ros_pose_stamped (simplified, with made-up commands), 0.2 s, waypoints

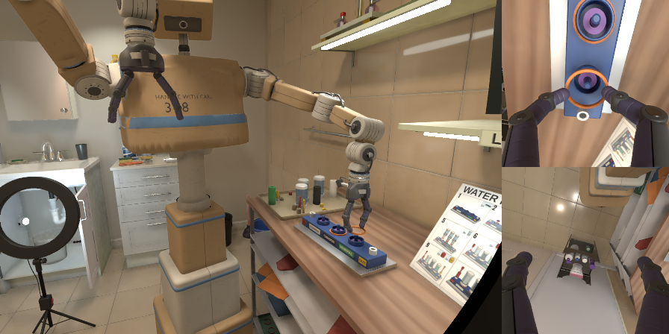R 293 -187 1272, 0 0 -100, 0 100 0, 126, tips 0 -74 146, 0 74 147. L 443 380 909, 0 0 -100, 0 100 0, 38, tips 0 28 146, 0 -27 146. Base. Camera 956 -311 1286, -84 50 -22, 52 86 -2
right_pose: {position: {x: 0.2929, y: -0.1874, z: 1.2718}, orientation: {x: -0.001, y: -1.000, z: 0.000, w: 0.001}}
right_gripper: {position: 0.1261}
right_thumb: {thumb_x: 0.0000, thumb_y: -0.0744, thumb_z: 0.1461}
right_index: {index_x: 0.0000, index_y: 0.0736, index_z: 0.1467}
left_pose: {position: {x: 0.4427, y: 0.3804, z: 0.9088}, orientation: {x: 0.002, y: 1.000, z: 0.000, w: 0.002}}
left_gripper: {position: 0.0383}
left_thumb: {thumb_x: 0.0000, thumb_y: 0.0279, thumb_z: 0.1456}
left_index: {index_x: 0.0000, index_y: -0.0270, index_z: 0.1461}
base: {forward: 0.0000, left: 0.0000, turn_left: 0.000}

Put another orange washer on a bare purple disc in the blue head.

right_pose: {position: {x: 0.2928, y: -0.1873, z: 1.2718}, orientation: {x: -0.001, y: -1.000, z: 0.000, w: 0.001}}
left_pose: {position: {x: 0.4440, y: 0.3805, z: 0.9044}, orientation: {x: 0.002, y: 1.000, z: 0.000, w: 0.002}}
left_gripper: {position: 0.0233}
left_thumb: {thumb_x: 0.0000, thumb_y: 0.0192, thumb_z: 0.1433}
left_index: {index_x: 0.0000, index_y: -0.0130, index_z: 0.1421}
base: {forward: 0.0000, left: 0.0001, turn_left: 0.000}
